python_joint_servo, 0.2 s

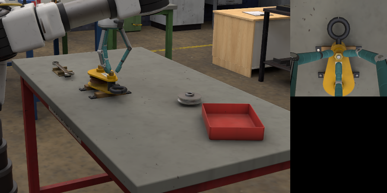R joints 111 8 -93 94 -76 89 107, 430 130 98, 0 0 -100, -93 37 0, 24, tips 0 -19 199, 15 9 199, -15 9 199. Torso joints 261. Base. Camera 35 -1388 516, 31 90 -31, 95 -32 1
arm.servo_j([1.937, 0.144, -1.617, 1.636, -1.329, 1.549, 1.864])
arm.gripper.move(0.024)
arm.move_thumb(0.000, -0.019, 0.199)
arm.move_index(0.015, 0.009, 0.199)
arm.move_middle(-0.015, 0.009, 0.199)
torso.move(0.261)
base.move(0.000, 0.000, 0.000)

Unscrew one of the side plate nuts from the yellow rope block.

arm.servo_j([1.928, 0.145, -1.624, 1.641, -1.339, 1.539, 1.862])
arm.gripper.move(0.007)
arm.move_thumb(0.000, -0.015, 0.197)
arm.move_index(0.009, 0.005, 0.196)
arm.move_middle(-0.009, 0.005, 0.196)
